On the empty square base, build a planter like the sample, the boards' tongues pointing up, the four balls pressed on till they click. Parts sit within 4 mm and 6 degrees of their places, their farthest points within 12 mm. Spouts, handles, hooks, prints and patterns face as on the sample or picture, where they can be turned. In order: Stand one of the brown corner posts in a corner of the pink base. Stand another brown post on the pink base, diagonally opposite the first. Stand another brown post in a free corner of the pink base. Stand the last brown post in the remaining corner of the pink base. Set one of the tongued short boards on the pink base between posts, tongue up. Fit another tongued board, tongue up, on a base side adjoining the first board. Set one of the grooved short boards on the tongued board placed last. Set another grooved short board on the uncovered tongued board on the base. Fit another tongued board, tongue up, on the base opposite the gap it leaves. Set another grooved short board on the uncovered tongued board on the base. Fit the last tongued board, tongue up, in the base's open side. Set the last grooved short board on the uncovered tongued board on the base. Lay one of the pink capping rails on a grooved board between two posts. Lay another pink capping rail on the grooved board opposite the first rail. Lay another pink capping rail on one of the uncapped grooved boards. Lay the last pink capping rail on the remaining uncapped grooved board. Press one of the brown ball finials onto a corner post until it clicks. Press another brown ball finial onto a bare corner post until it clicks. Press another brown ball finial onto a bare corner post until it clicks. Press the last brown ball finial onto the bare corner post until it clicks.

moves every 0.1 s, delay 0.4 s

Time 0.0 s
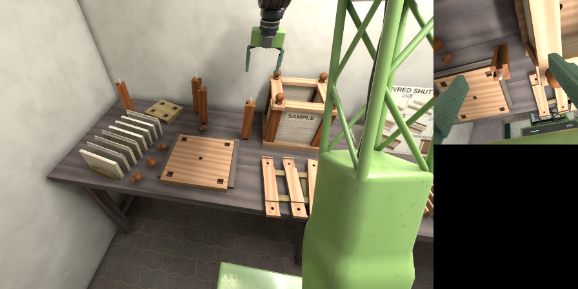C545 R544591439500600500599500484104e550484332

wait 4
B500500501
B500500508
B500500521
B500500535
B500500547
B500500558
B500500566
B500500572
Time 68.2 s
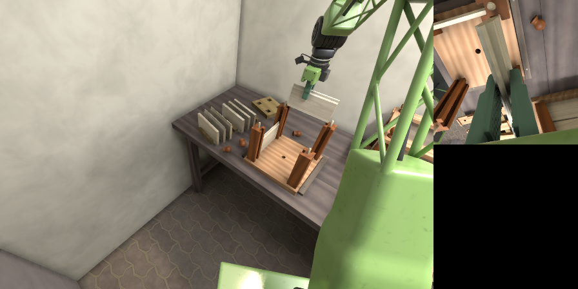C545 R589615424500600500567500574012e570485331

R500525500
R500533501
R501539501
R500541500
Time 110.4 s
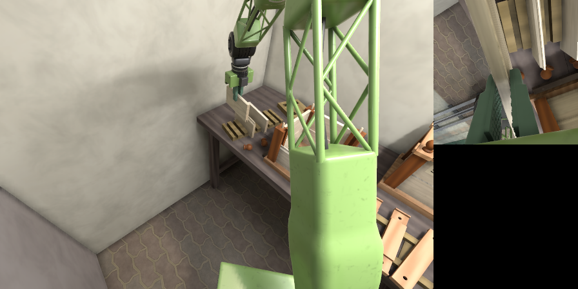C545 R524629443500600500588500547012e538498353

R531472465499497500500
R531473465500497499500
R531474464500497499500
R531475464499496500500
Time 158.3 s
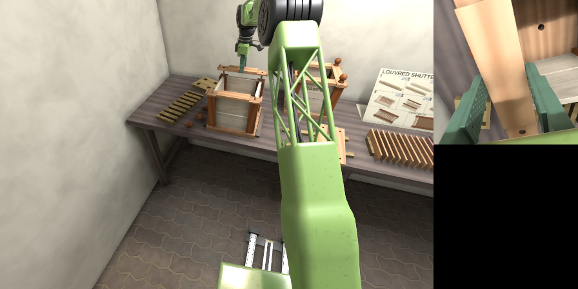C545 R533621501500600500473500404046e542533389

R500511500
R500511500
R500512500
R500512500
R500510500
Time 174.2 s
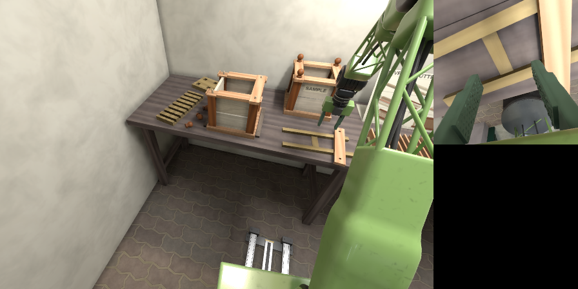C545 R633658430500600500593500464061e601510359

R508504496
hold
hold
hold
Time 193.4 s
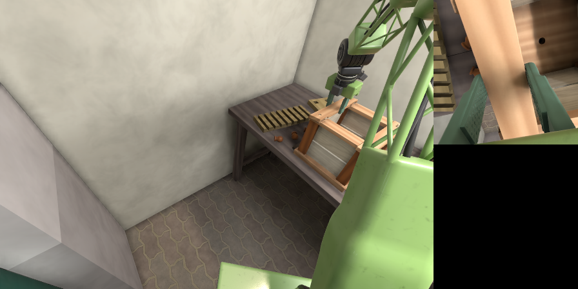C545 R625629425514599504555496417046e586492339

R500505501501499501500
R499505502502499501500
R498506502504500502500
R499508502505500503500
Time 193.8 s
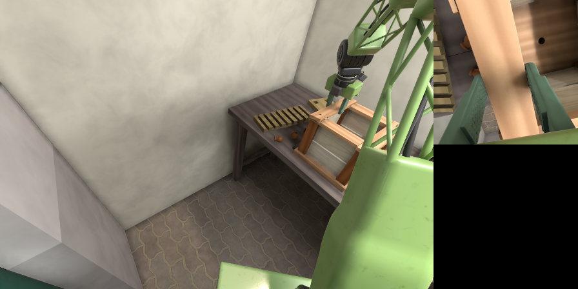C545 R625629425515599504555495417046e586492340

R500508501506500504500
R500509501506500504500
R500510500
R500512500
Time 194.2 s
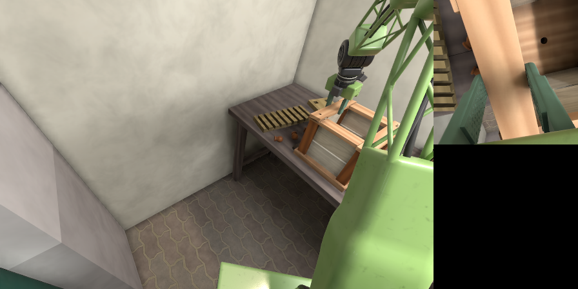C545 R625629426513599507555499417046e586492339

R499512500
hold
hold
R499507500
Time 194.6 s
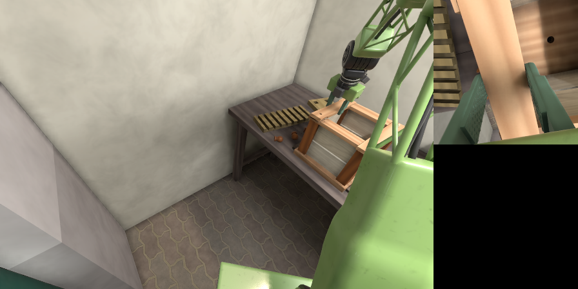C545 R625629426510599512555505417046e588491337

R499501500
R499494500
R500488500
R500485500
R500488500
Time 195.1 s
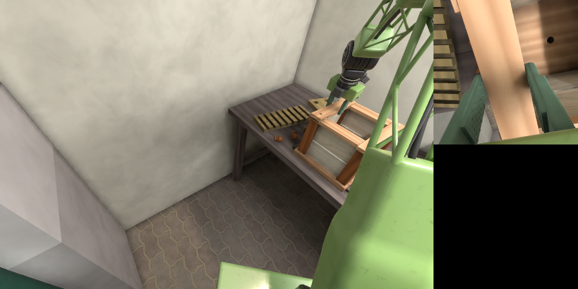C545 R625629426510599512555505417046e587491337

R500494500
hold
hold
hold
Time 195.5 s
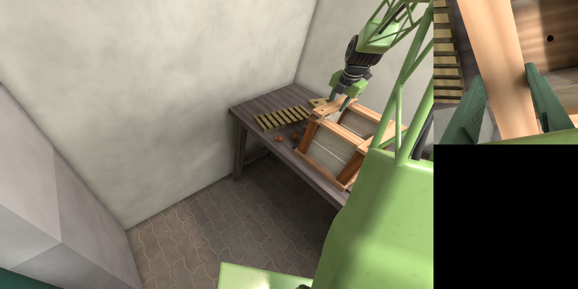C545 R624625426509599513555506417046e587489334

hold
R501501500499500494500
R502502499497500488500
R500505499496500490500
R500508499495500494500
R501510499
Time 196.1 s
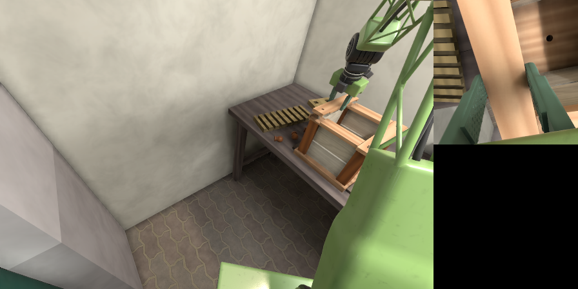C545 R624624426509599513555506417046e586489334

R500509500
R500507500
R500506500
R500505499500500499500
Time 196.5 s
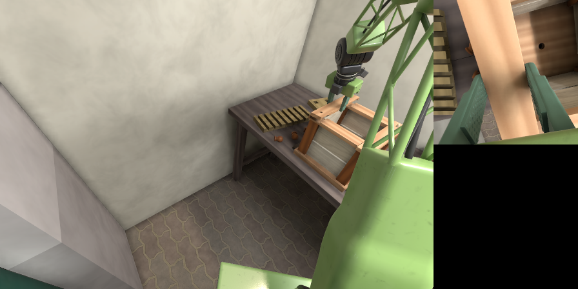C545 R625626425521597508555495417046e583490337

R499503499
R500502500
R501503501
R500503501
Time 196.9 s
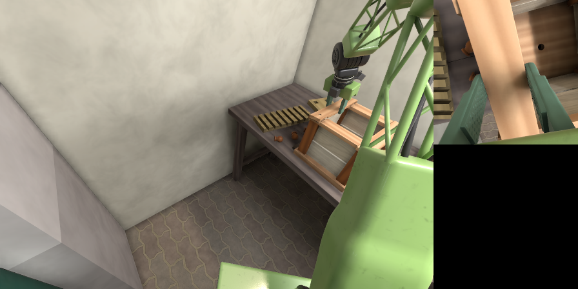C545 R625629425522597507555493417046e584491339

R499504502501500501500
R499505502503500502500
R499506502504500503500
R499507501505500504500
R499508501505500504500
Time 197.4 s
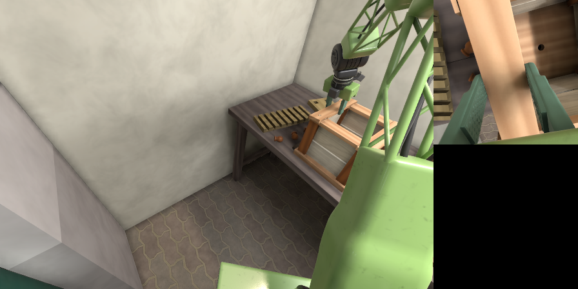C545 R625629426522597507555493417046e584491339

R500509500
R500509500500500502500
hold
hold
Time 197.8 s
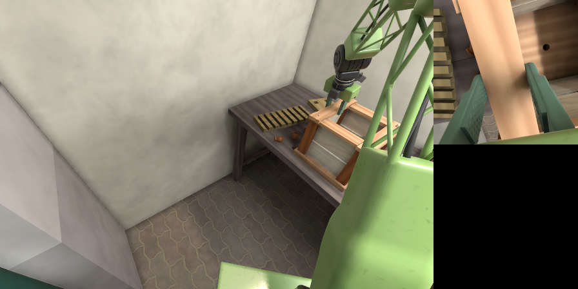C545 R625630426520597513555500417046e584490337

R500505501
R499504501500501501500
R499503501
R499504501501502501500
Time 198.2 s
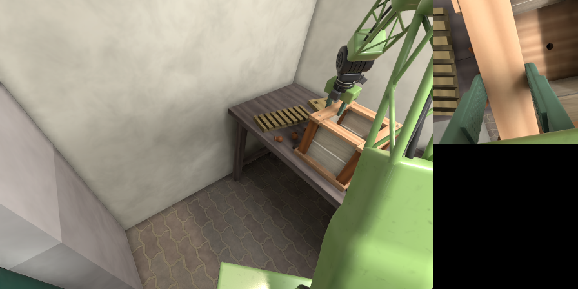C545 R625630426518597515555503417046e585490337

hold
R499504500
R500503500499500502500
R500503500
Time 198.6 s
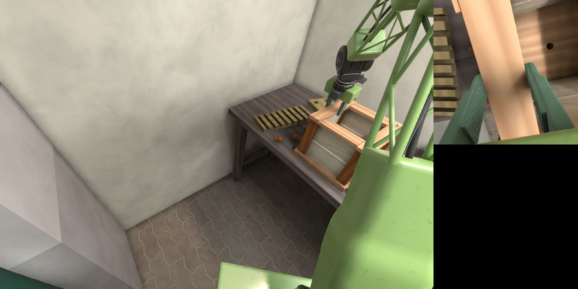C545 R625630426518597515555503416046e585490337

hold
R500502500
hold
hold
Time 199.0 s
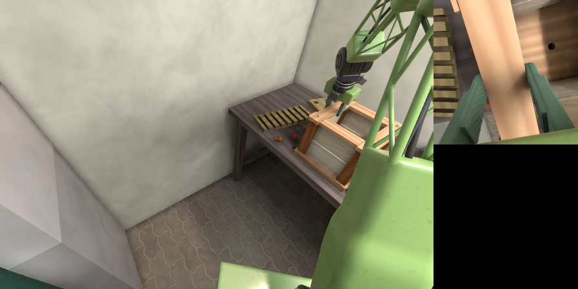C545 R625631426518597516555503416046e585490337

R500502500500500501518
hold
hold
hold
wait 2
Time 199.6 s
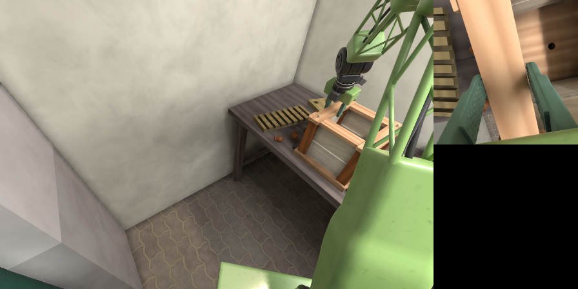C545 R625632426517597516555504417054e585490337

R500495500
R500487500
R499474500500501500500
R497465500499502501500
R489460501499504502500
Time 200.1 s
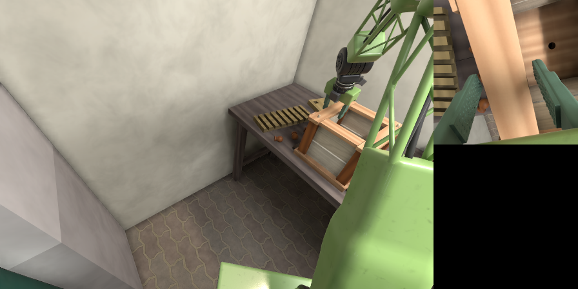C545 R625632426517597516555504416064e585491338

R481462503499508503496
R472474505498513503500
R466488506498516505497
R462501508498517506500
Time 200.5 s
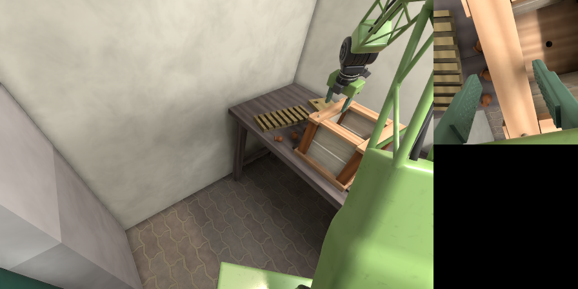C545 R624622426517597515554504416064e583487332

R462507506498517506500
R462516507497516505500
R463522507498516505496
R465531507498516505500
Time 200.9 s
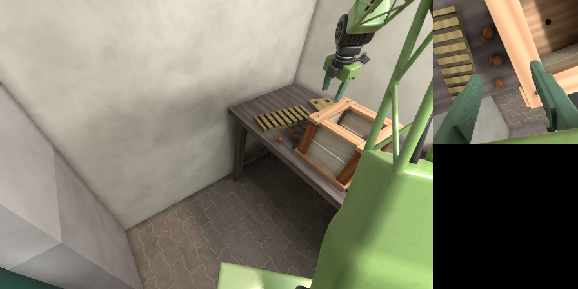C545 R613610428514599510538504408058e577484329

R468538505498514505500
R474546505499511504500
R480548503499509503500
R485549503499507503500
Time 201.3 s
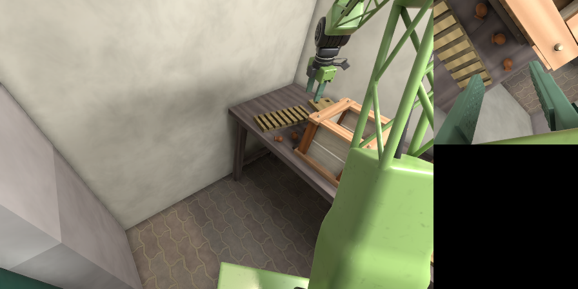C545 R596616431508600504513503401054e572487335

R488551503500505502497
R492551501500504501500
R494550501500503501500
R496547501
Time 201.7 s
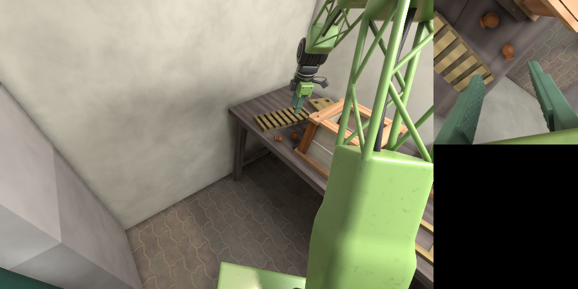C545 R585635433503600501495501400054e570494347

R498540500
R499528500
R500518500
R500508500
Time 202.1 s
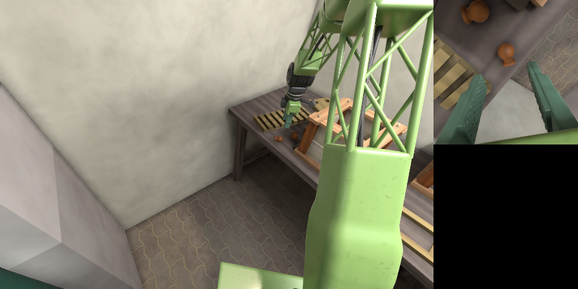C545 R581657434501600500489500401051e570504361

hold
hold
hold
R500506500
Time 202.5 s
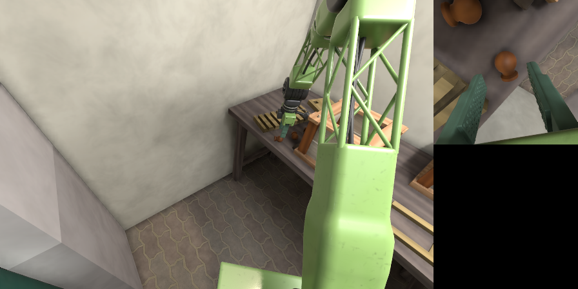C545 R580670434500600500488500401051e571511369

R500512500
R500521500
R500526500
R500524500
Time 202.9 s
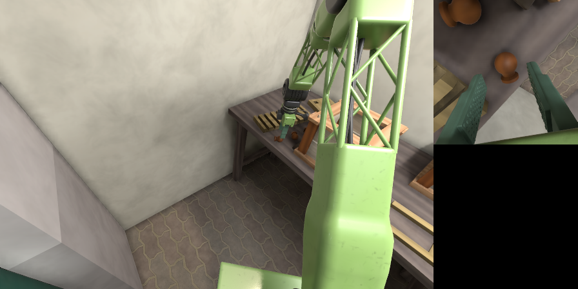C545 R580671434500600500488500401051e571512369

R500516500
R500507500
hold
hold
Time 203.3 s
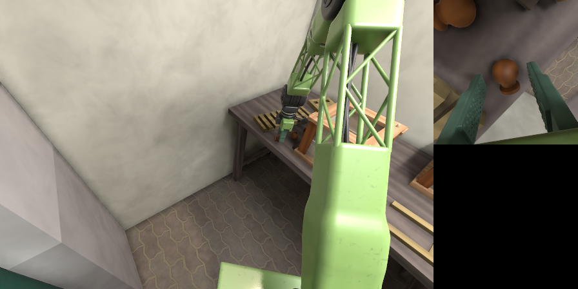C545 R580679434500600500488500401051e572517374

R500500500500500500468
hold
hold
hold
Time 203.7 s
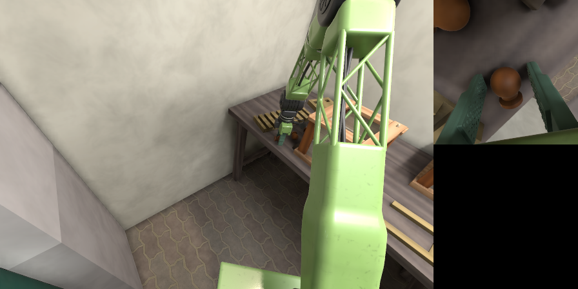C545 R580683434500600500488500401051e572519377

hold
hold
hold
hold
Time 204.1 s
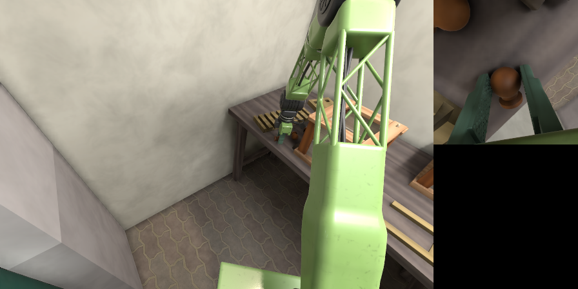C545 R580683434500600500488500401033e572519377

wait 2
R500493500
R500484500
R500470500
R501460500500500499500
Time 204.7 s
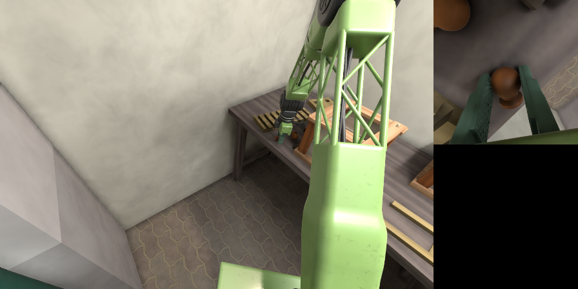C545 R580683434500600500488500401032e572519377

R503450500499500498500
R506446500498501496500
R511445500498501494500
R516446500497502491500
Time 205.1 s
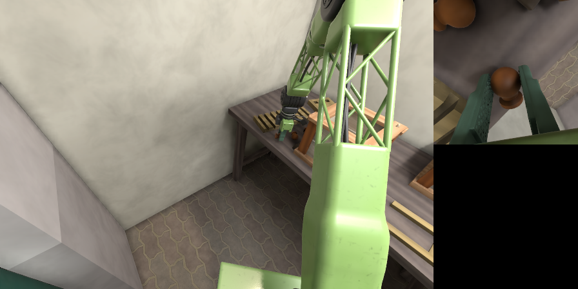C545 R580676434500600500488500401032e571515372

R522448501496502488500
R526452501495502484500
R529459501495503482500
R530466502495503481500
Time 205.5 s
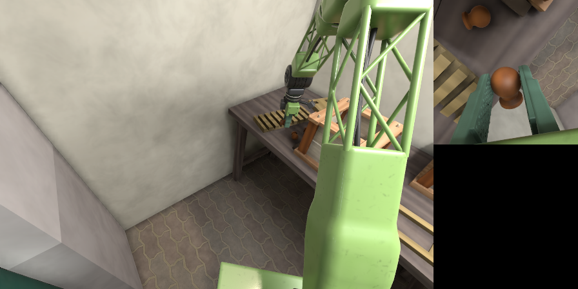C545 R583654434506600499488499401032e569503360

R532474501494503481500
R532479501494503481500
R531483502494504481500
R531486501494503481500
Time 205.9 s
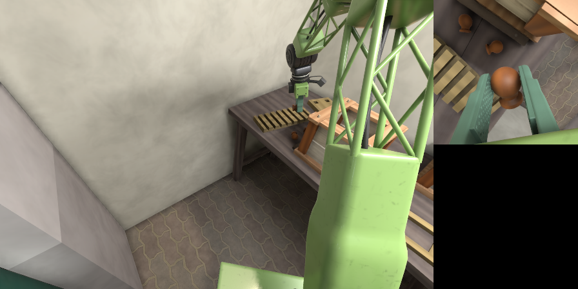C545 R594633434526596492483496401032e566497352

R531489501494503481500
R530491501494503481500
R530492501494503481500
R530492501494503481500
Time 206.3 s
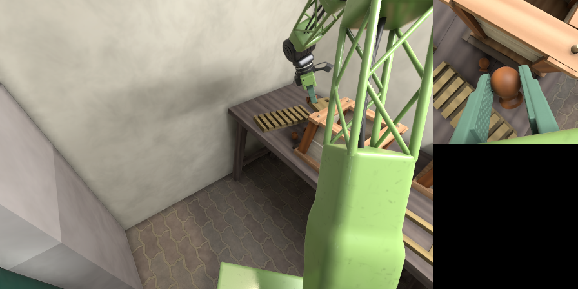C545 R607622435551585483477494403032e565499354

R529493502494503481500
R528493501494503481500
R529493501494503481500
R529493501494503481500
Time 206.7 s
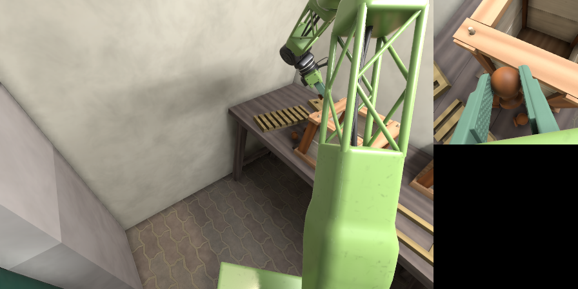C545 R620617435570566474471493405032e566504361

R528494502494503481500
R527495502494503481500
R526497502494503481500
R525499501494503482500
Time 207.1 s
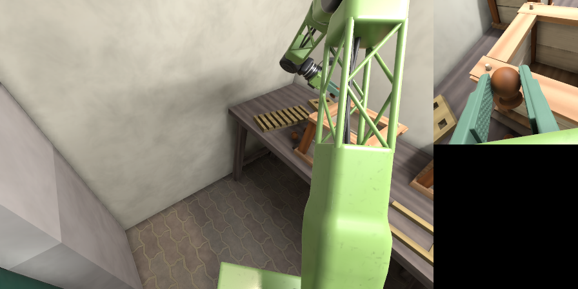C545 R633613436584542465464495407032e569512370

R519504501495502486500
R511507501497501491500
R505506500
R502503499
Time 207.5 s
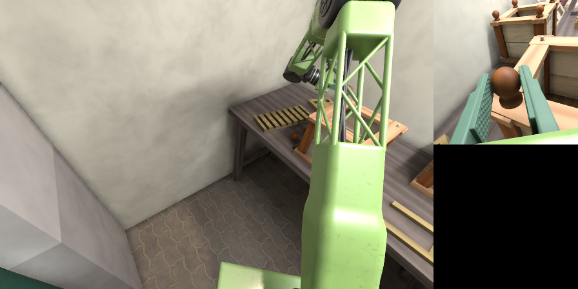C545 R644611437590515459459498409032e574523379

hold
hold
hold
hold
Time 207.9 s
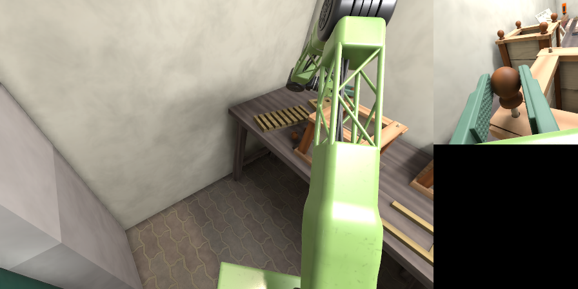C545 R650613437590500457457500410032e578530385

R500504500500501500500
R500508500
R500510501500501500500
R500508500
R500508500
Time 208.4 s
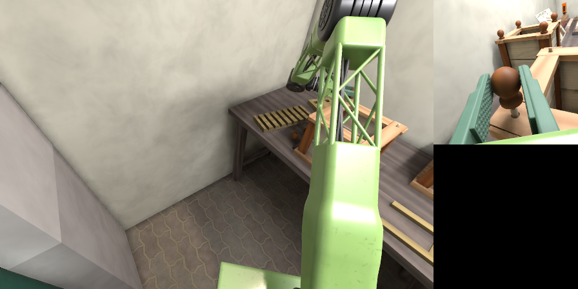C545 R650613437590500457457500410032e579530385

R500508500
R500506500
hold
hold
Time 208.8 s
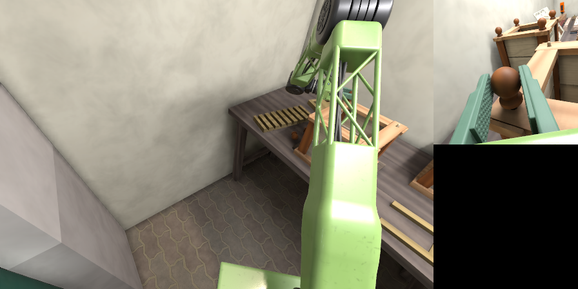C545 R650617437590500455455500410032e579533387

R500503500
R500505500
R500507500
R500509500
hold
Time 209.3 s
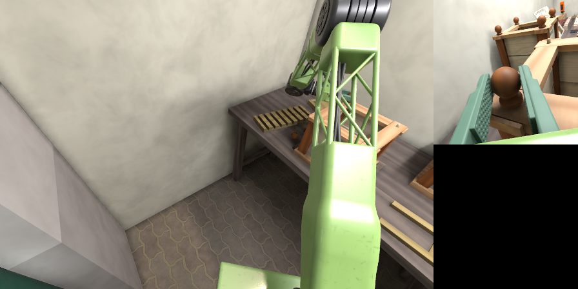C545 R650618437590500456456500410032e579534388

hold
R500505500
R500502500500500502519
hold
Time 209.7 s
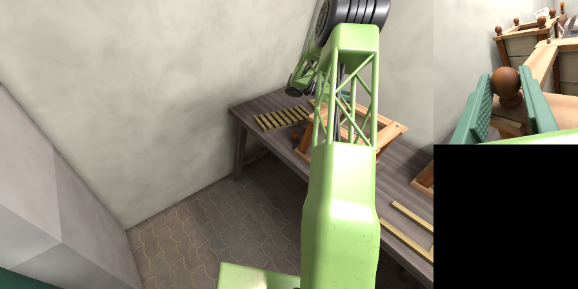C545 R650619437590499456456501410032e579535389

R500501500
R500499500
hold
hold
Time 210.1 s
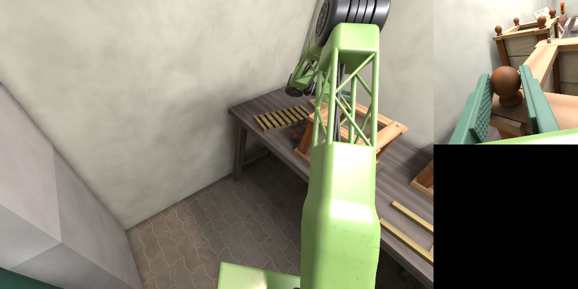C545 R650619437590499456456500410037e579534388

R494500503
R488500507
R480497511
R476492512
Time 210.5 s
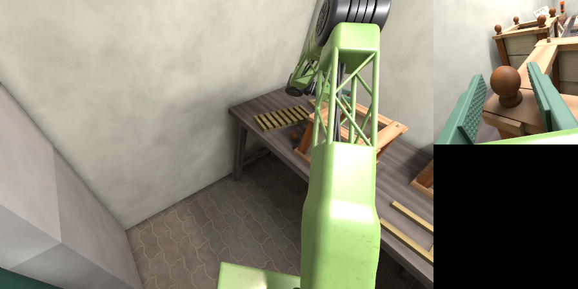C545 R650619437590500456456500410051e579534388

R481483509501500501500
R491478505502501504500
R496484502504502510500
R495496502505502515500
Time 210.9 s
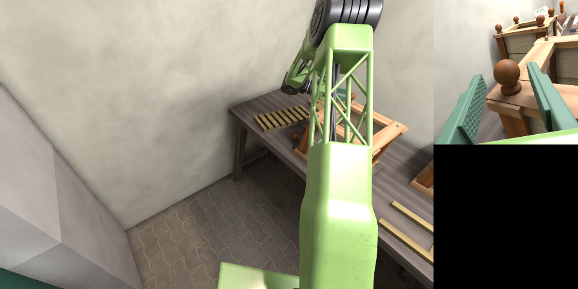C545 R644618440590500456456500410051e576535389

R496504502506502517500
R496509503507503518500
R495511503507503518500
R495512503507503518500
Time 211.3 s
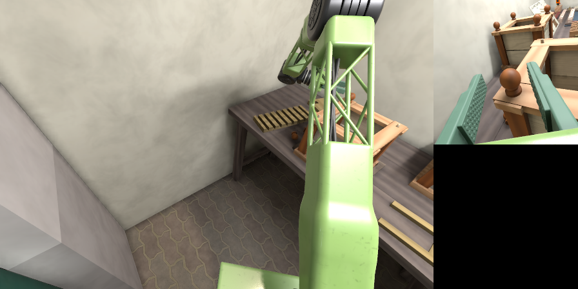C545 R639611442588511454454499411051e572530385

R495512503507503518500
R495512504507503518500
R494513503507502518500
R493514504507502518497
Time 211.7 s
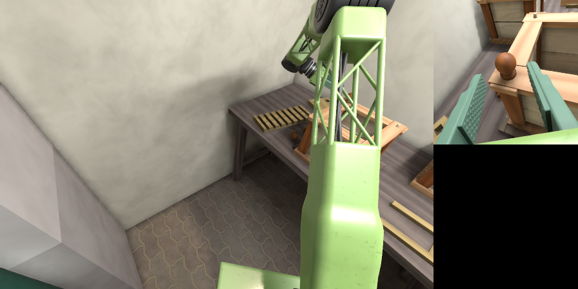C545 R637615444580538453451494413051e573524381

R493513504507503518500
R493514504506503518500
R493515504506503518500
R492516505507503518500
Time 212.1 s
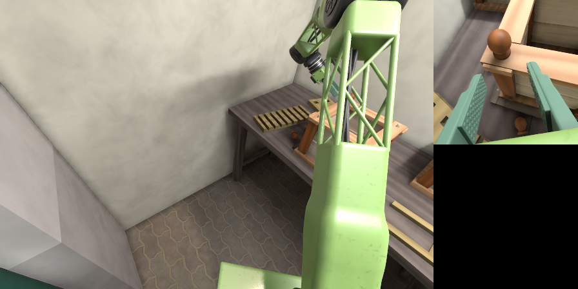C545 R635620445565562455450490414051e576521377

R492517504507503518500
R492519504507503518500
R492522505507503518500
R493525504507503518500
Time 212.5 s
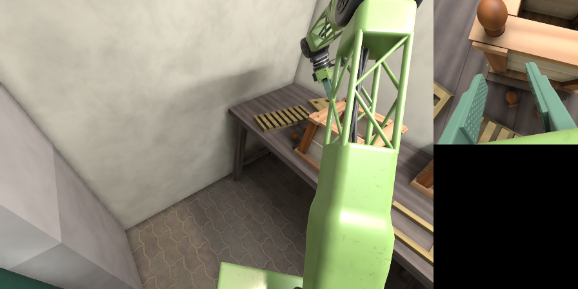C545 R631627447544580459450484415048e581519375

R492531504507503517500
R492537505506503517500
R492545505506502516500
R494551503505502514500
